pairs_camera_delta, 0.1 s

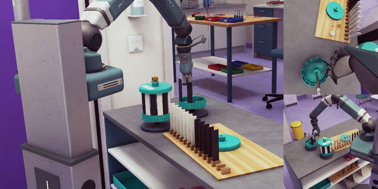R 217 -69 1963, 21 61 76, -18 79 -59, 4, tips 15 38 125, 22 55 98, 4 58 103. Base. Camera 628, -6 -97 -25

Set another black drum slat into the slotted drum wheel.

position x=+1 y=-18 z=-12 rotation rx=-0.1 ry=-1.0 rz=-0.3 grip=-1 thumb thumb_x=+0 thumb_y=+0 thumb_z=+0 index index_x=+0 index_y=+0 index_z=+0 middle middle_x=+0 middle_y=+0 middle_z=+0 | base forward=+0 left=+0 turn_left=+0.0
